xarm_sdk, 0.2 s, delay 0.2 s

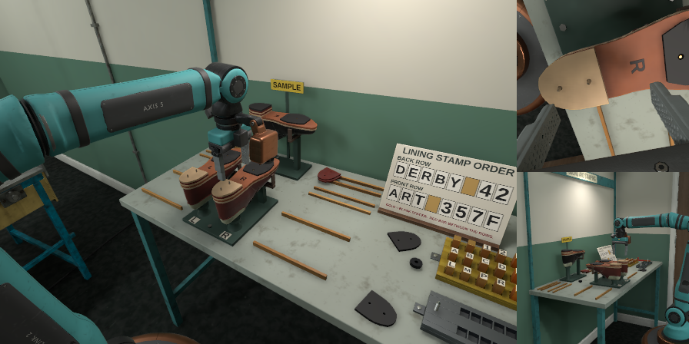R 478 -166 213, 1 3 -100, 96 -28 0, 87. Camera -123 -499 611, 78 34 -52, 36 -93 -7
arm.set_servo_cartesian([477.8, -166.4, 213.3, 180.0, -1.9, 73.9])
arm.set_gripper_position(669)

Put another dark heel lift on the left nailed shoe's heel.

arm.set_servo_cartesian([570.2, -235.6, 203.0, 179.8, -7.1, 69.9])
